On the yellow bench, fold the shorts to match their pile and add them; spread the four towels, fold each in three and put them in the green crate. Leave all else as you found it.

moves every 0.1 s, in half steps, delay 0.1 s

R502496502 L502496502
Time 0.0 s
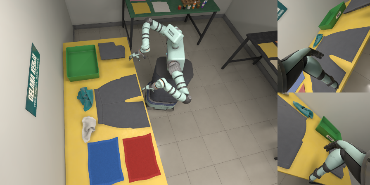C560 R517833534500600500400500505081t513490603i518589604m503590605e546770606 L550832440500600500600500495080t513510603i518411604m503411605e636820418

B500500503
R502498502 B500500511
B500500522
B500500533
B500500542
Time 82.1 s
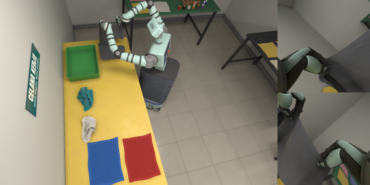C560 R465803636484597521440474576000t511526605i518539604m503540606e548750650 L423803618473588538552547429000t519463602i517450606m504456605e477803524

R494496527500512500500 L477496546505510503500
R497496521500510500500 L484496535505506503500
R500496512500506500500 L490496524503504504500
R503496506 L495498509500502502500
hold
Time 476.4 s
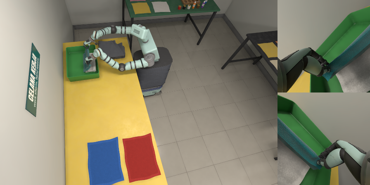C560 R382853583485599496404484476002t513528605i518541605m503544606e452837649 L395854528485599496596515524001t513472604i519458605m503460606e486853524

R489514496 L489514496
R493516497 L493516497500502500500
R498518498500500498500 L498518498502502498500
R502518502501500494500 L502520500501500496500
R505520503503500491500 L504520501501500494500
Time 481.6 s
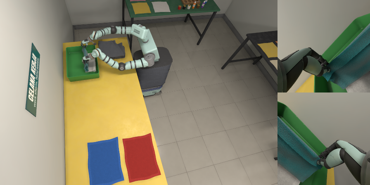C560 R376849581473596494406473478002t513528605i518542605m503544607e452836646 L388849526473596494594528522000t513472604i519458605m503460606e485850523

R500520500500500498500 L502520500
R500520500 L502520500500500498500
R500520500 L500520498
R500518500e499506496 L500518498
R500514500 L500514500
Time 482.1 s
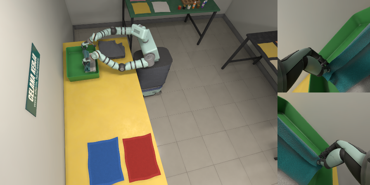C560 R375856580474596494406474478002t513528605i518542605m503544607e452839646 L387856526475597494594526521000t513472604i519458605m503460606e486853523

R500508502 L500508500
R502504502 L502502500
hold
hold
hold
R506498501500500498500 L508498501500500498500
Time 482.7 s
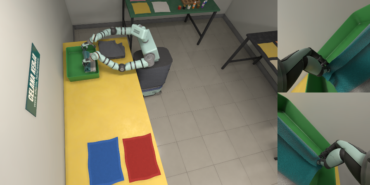C560 R375859580474596494406473478002t513528605i518542605m503544607e452840646 L386858526475597494594526522000t513472604i519458605m503460606e486854523

R511500502501500496500 L514500502501500496500
R517502503503500493500 L519504503503500495500
R519502505503500491500 L521506505503500493500
R519504507501500492500 L521506505501500492500
R519506507501500492500 L521506505501500492500
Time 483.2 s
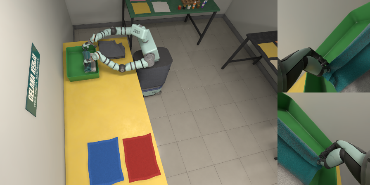C560 R378860581480598495405479478002t513528605i518542605m503544606e452840647 L390860527479598495595521522000t513472604i519458605m503460606e486856523

R519508507503500491500 L521510505503500491500e502502498
R519508505503500491500 L519510505503500491500e502500498
R519510505503500491500 L519510505503500491500
R519512505502500489500 L519510505502500489500
R519510505501500492500 L519510505501500492500
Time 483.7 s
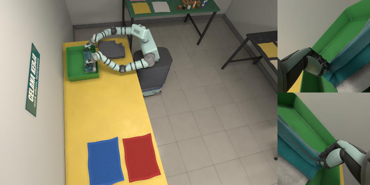C560 R383864582488599497403487477002t513528605i518541605m503544606e452841649 L395864528487599497597513523000t513472604i519459605m503460606e487859522

R519510505501500494500 L519510503501500494500i494530480
R517510505501500494500 L519512503501500494500
R517512505501500494500 L517512505501500494500
R515510504501500494500 L515510504501500494500
R511506502501500496500 L511506502501500496500t506456472
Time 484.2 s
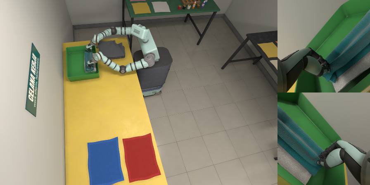C560 R387868583494600498403494477002t513527605i518541605m503543606e452843651 L399868529493600498597507523000t513473605i519459605m503461606e488862523

L508500501
Rm502482489
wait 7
Rt506543473i495472481m502483490 Lt506457474i494528481m502515490
Rt503529487i498486493m500496496 Lt503471487i497514493m500502496
Rt500497499i500513501m500519500 Lt500503500i500487502m500478501
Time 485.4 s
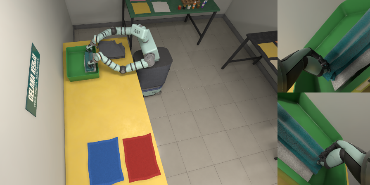C560 R388869584495600499403495477002t513527605i518541605m503543606e452844651 L400869529494600499597506523000t513473605i519459605m503461606e488863523

Rt500475500i500535500m501533499 Lt499524500i501469501m500464499
Rt500470499i500533499m501531499 Lt499530500i499468500m501467499
R504496501t500473499i499529497 Lt499527499i498471497
Rt500489499i499511498m500507499 Lt500512499i498487498
Rt500498500i500503500 Lt500502500
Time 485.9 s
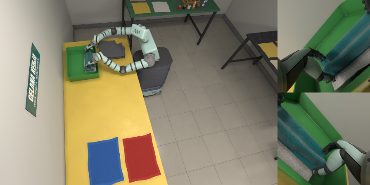C560 R388868584495600499403495477064t513501604i518578605m503577605e452844651 L400869529495600499597506523063t513499605i518424606m503423605e488863523

Ri500498501 Lt500499500
Li500501500
hold
hold
Lm500501500
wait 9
R502484502 L502486500
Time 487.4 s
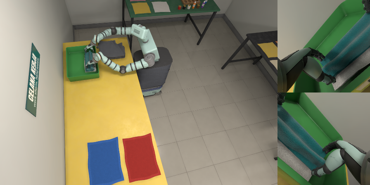C560 R388868584495600499403495477064t513501604i517577605m503578605e452844651 L400869529495600499597506523064t512499604i517422605m503423605e488863523

R502472500 L502472500500500498500
R502458500502500498500 L504456501
R502448502 L507446503502500498500
R508444501500498498500 L511446502501500496500
R514446502500498498500 L519448503501498496500
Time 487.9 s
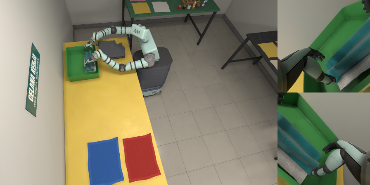C560 R388859584497600499403497477064t513501604i517577605m503578605e452839649 L400859530497600499597503523064t512499604i517422605m503423605e486857524

R523452504501498496500 L529452505501496496500
R531460505501496496500 L538458508499496496500
R529470503502496498500 L536468506500496498500
R521476503 L525478504
R512486502 L514488502500500498500
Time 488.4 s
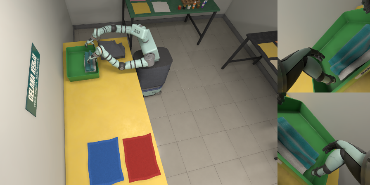C560 R394849585499600500403499474064t513501604i517577605m503578605e452833650 L408849531499600500597501526064t512499604i517422605m503423605e485854528

hold
hold
hold
hold
R499502496t500506500i500495500m500494500 L498502502t500494500i500507500m500506500
R494508491t500511500i500489500m500489500 L490508504t500489500i500512500m500511500
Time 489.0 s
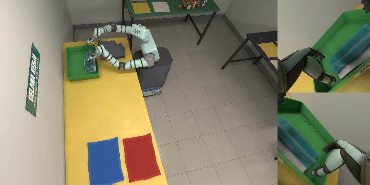C560 R394848585499600500403500474064t513501604i517577605m503578605e452833651 L409848531500600500597500526064t512499604i517422605m503423605e485854528

R489516486500502498500t500512500i500489500m500488500 L483516507t500488500i500513500m500512500
R487522484t500511500i500489500m500488500 L477522510500502500500t500489500i500512500m500512500
R487526484500502500500t500503500i500499500m500499500 L477524510t500490500i500505500m500505500
R489528484t500510499i500493499m500497500 L481526509500502502500t500497500i500504500m500505500
R492530487500502500500t499500500i500497500m500498500 L485530509502504502500t500497500i500502500
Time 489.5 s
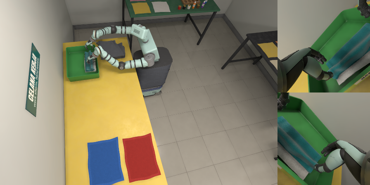C560 R391854581501600500403501476037t513514605i517564606m503564605e452835645 L403854533501600500597499525034t513485605i517438605m503437605e485852528

R495532493t500503500i500495500m500495500 L490532504t500497500i500503500
R497534494498502502500t500507499i500495499m500497499 L494534503t501483496i500512497m500506498
R499534496t502525493i500484496m500492498 L496536503t500496499i500502499m500502499
R500536498500500500500t500502500i500498500m500499500 L500536502t500502500i500498500m500499500
R502536498t500494501i500504501 L502536502i500494502
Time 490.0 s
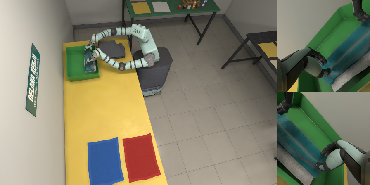C560 R388864578500600500403500477020t513525603i517555604m503559604e452840643 L399864534500600501597500523016t513473603i517447604m503443604e485856528

R502528500t499488503 L502528502m500498501
R502518502 L502518500
R504508501 L504506499
Rt500499500 L504500501
hold
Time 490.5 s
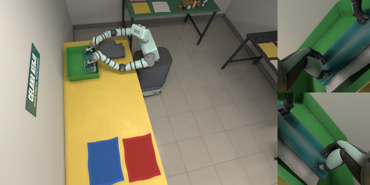C560 R388871578501600500403501477027t513520604i517559605m503560605e453844644 L399871534500600501597500523028t513481604i517441606m503440605e487860527

hold
hold
hold
L504496499
R502496500
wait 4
L504498501
L504500501
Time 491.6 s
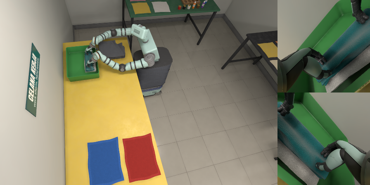C560 R388871578501600500403501477028t513519604i517559605m503560605e453844643 L399871534500600501597500523028t513481604i517441606m503440605e487860527

R502498502 L504500499
L502500500
R504498501 L502500502
L504500501
hold
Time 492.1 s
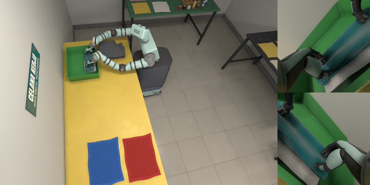C560 R388871578501600500403501477028t513519604i517559605m503560605e453844643 L399872534500600501597500523028t513481604i517441606m503440605e487861527

L504498499
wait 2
R502498500 Lt500501501
R502502500 L502500502
R504504501 L502502502498502500500
R504506501 L504502501
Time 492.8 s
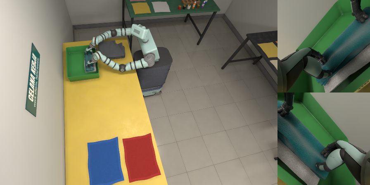C560 R388872578501600500403501477028t513519604i517559605m503560605e453844643 L399873534500600500597500523029t513482605i517441606m503440605e487861527

R502506502500502502500 L504502499t500499500
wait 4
Lt500500499i500499500
L502498500
hold
hold
hold
Lt497515500i500486500m500486500
Rt499500501 Lt496522500i500479500m500481501
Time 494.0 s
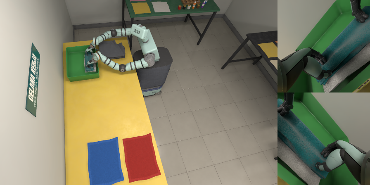C560 R388873578500600500402500478028t513519604i517559605m503560605e453845644 L399874534500600500597500522028t513481604i517440605m503440605e487862527

Lm500481500
Li500489499m500488499
L502496502t499504500
hold
Lm500499500
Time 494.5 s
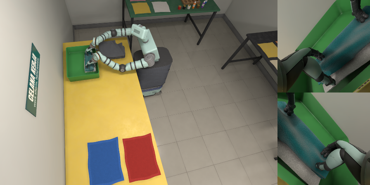C560 R388873578500600500402500478028t512519605i517559605m503560605e453845644 L398874534500600500597500522071t509503604i518419605m503419605e487862527

Rt500500499 Li500499500
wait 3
Rt500499500
hold
Rt498486500i500514500m500513500
Rt497479500i500520500m500519501
Ri500518500m500519500
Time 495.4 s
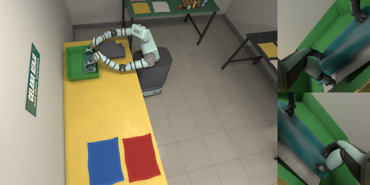C560 R388873578500600500402500478040t512513605i517566605m503565605e453845644 L398874534500600500597500522072t509503605i518418605m503418605e487862527

Ri500511500m500513500
Ri500506500
hold
Rt500499500
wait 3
R502488502 L504488499500500502500
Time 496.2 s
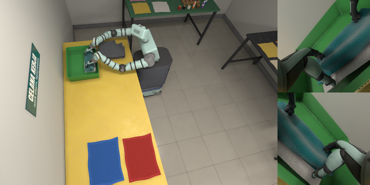C560 R388873578500600500402500478072t509497604i517582605m503582605e453845644 L398874534500600500597500522072t509503605i518418605m503418605e487862527

R500476500498500502500 L502476498499500504500
R496466501497500507500 L500466498499500506500
R492460501497498509500 L495460497499500508500
R484462499498498511500 L487462492498500511500
R475470498498500512500 L478470491498500511500
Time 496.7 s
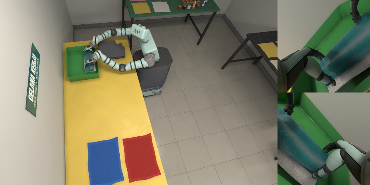C560 R386867578496600498403496477072t509497604i517582605m503582605e453842644 L397867534496600499597504522072t509503605i518418605m503418605e486859527

R469484495498500512500 L470484491498500511500
R464494492498500511500 L464492490498500512500
R462500490498500511500 L462498488498500512500
R464502490498500512500 L464502490498500511500
R472510491498500511500 L474510492498500511500
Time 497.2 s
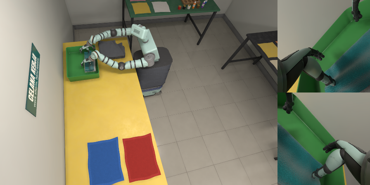C560 R376864576486599496404486477072t509497604i517582605m503582605e453840638 L387864531486599497596515522072t509503605i518418605m503418605e485851527

R483520495497500509500 L483520497498500511500
R493522497 L494524499
R502520500 L502520502
R505510503 L504510501
hold
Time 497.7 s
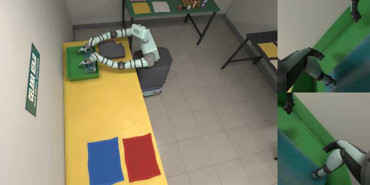C560 R370869574480598495405480477072t509497604i517582605m503582605e454841634 L382869529480598495595521522072t509503605i518418605m503418605e485851527

R506496501
hold
hold
hold
L508496501
R507496503
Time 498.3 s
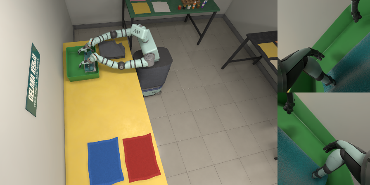C560 R370870574480598495405480478072t509497604i517582605m503582605e454842634 L382870529480598496595521522072t509503605i518418605m503418605e485851528

hold
hold
R509498503 L511498502
R515498504500500498500 L515498504500500498500
R519500507501500496500 L519498505501500496500
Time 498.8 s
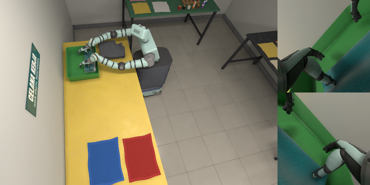C560 R371870574480598495405480478072t509497604i517582605m503582605e454842635 L383870529480598495595521522072t509503605i518418605m503418605e485853527

R524500508501500496500 L523500506501500494500
R526500508501500496500 L525500506501500494500
R525498506501500496500 L525498506501500496500
R523498506501500494500 L525498506501500494500
R523498506503500493500 L523496506501500494500
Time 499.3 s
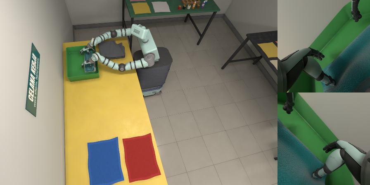C560 R377871576484599496404484477072t509497604i517582605m503582605e453844640 L388871531485599496596516522072t509503605i518418605m503418605e486857526

R523496506503500493500 L523496506501500494500
R525496506501500494500 L525496506501500494500
R525496506501500494500 L525496504501500494500
R523496506501500494500 L523496504501500494500
R523496506501500494500e499496506 L523496506501500494500
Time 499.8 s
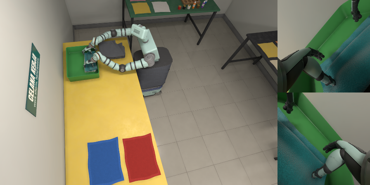C560 R383871578490599498403490477072t509497604i517582605m503582605e453845643 L394871532491600497597510522072t509503605i518418605m503418605e487861526

R523496506501500494500 L523496506501500494500
R519494505501500496500 L519496505501500496500
R513496504501500496500 L515496504502500498500
R509496503
hold
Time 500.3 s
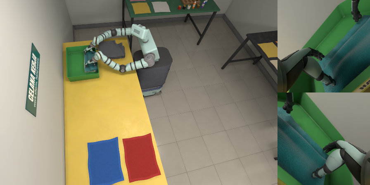C560 R387871579495600499403495477072t509497604i517582605m503582605e452845646 L399870534494600499597506522072t509503605i518418605m503418605e488863527

hold
hold
hold
R502496500
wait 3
R504492499t503505500i500495500m500495500 L502492502t504496500i500506500m500506500
R504488499t503510500i500489500m500489500 L502486502500500498500t504491500i500512500m500511500
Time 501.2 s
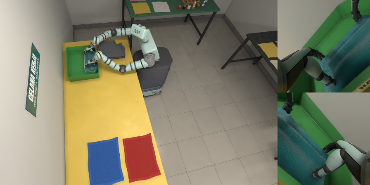C560 R387870579495600499403495477072t509497604i517582605m503582605e452845646 L399870534494600499597506522072t509503605i518418605m503418605e488863527

R502482500t503511500i500489500m500488500 L504482499t503490500i500513500m500512500
R502478500t501511500i500489500m500488500 L504478499t501490500i500512500m500512500
R504478499t501511500i500489500m500488500 L504476499t501490500i500512500m500512500
R502478502500502498500t500511500i500489500m500488500 L506478499502500498500t500490500i500512500m500512500
R501484504t500510500i500488500m500488500 L508486497t500490500i500512500m500512500
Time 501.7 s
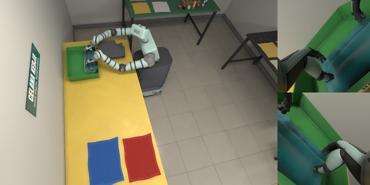C560 R387867578495600499403495477043t512511605i517567606m503566606e452843645 L398866534495600499597505522043t512490605i518435605m503434605e487860527

R499492506t500510500i500494500m500494500 L509492494t500490500i500505500m500505500
R499502506t500503500i500494500m500495500 L509502494t500491500i500504500m500505500
R499510506t500504500 L510510496500500498500t501490498i500508498m500504499
R501514504t500504499i500495499m500497499 L508514497t500498500i500502500m500502500
R502516502t502517495i500488496m500493498 L504516499t501493498i500504499m500503499
